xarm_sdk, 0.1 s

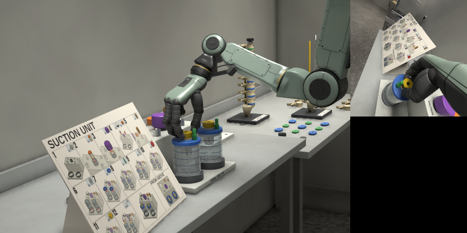R 535 38 161, -1 3 -100, 63 77 2, 25, tips 19 33 148, 32 76 150, 7 77 149, -14 52 67. Base. Camera -27 1564 568, 35 -91 -22, -93 -35 -4
arm.set_servo_cartesian([535.1, 37.5, 160.8, 179.1, -1.3, 140.8])
arm.set_gripper_position(185)
arm.move_thumb(19.4, 32.5, 148.3)
arm.move_index(31.5, 76.5, 150.0)
arm.move_middle(6.9, 77.0, 148.6)
arm.move_ring(-14.3, 52.2, 67.4)
base.move(0.0, 0.0, 0.0)

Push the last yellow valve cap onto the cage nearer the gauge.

arm.set_servo_cartesian([535.1, 37.5, 160.2, 179.3, -1.3, 140.8])
arm.set_gripper_position(181)
arm.move_thumb(19.4, 31.7, 148.2)
arm.move_index(31.5, 77.4, 149.9)
arm.move_middle(6.9, 77.5, 149.1)
arm.move_ring(-14.3, 52.3, 67.4)
base.move(0.1, 0.0, 0.0)
